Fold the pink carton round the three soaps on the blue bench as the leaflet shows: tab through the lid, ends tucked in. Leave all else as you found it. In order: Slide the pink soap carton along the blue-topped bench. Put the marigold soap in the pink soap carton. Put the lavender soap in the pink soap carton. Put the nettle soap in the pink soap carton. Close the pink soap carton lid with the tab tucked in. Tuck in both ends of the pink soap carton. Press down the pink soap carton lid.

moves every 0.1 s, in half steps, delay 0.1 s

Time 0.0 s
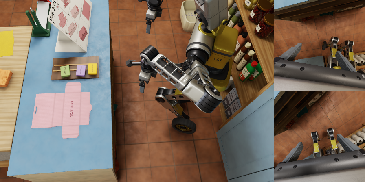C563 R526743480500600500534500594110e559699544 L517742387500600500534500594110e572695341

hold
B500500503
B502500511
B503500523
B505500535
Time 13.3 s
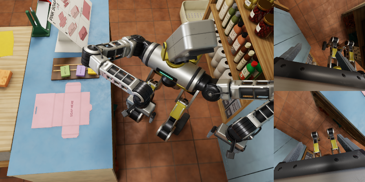C563 R509743344500600500418500557110e456699392 L597742311500600500418500557110e656695352

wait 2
R500492500e500492500 L500492500e500492500
R500478500e500478500 L500478500e500478500
R500462500e500464500 L500462500e500464500
R500452500e503456500 L500452500e498456501
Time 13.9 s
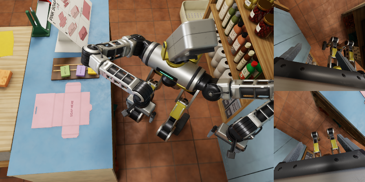C563 R509741344500600500418500557110e456697392 L597740311500600500418500557110e656693352

R500450500e503456500 L500450500e498456501
R500456500e500458500 L500456500e500458500
R500458500e500458500 L500458500e500458500
R500460500e500458500 L500460500e500460500
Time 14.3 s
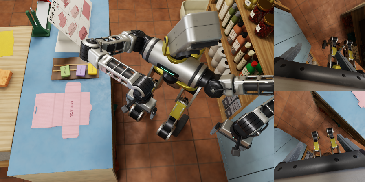C563 R509730344500600500418500557110e457688392 L597730311500600500418500557110e655684353

R500468500e499464498 L500468500e502462499
Re496476498 L500484500e503476498
R500498500
hold
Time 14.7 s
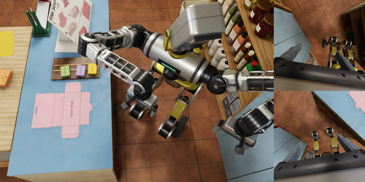C563 R509724344500600500418500557110e456680392 L597723311500600500418500557110e656676352

hold
hold
hold
L500500500 B501500491
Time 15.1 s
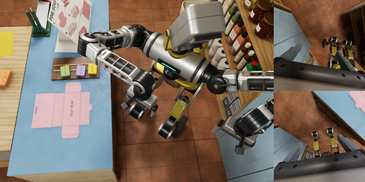C563 R509724344500600500418500557110e456680392 L597723311500600500418500557110e656676352

B503500478
B504500470
L497500500 B504500476
B502500489
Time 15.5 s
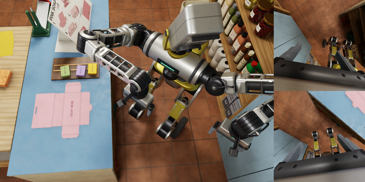C563 R505724346500600500421500562110e454680397 L591723308500600500421500562110e652676346

L503500500
B500500500
B500500498
B500500496
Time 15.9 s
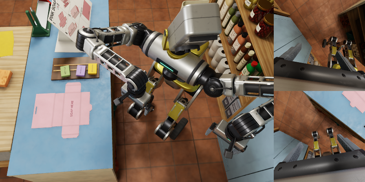C563 R503724347500600500422500563110e454680398 L589723307500600500423500563110e650676344

B501500495
B501500494
B501500493
B501500492
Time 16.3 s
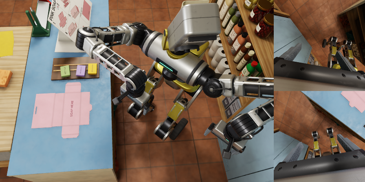C563 R502724347500600500423500564110e453680400 L587724306500600500423500564110e649676342

B501500491
B502500490
B502500489
B502500488
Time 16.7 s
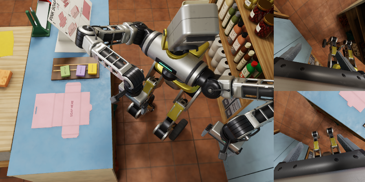C563 R500724348500600500425500566110e453680402 L584724305500600500425500566110e647676340

B501500488
B502500487
B502500486
B502500485
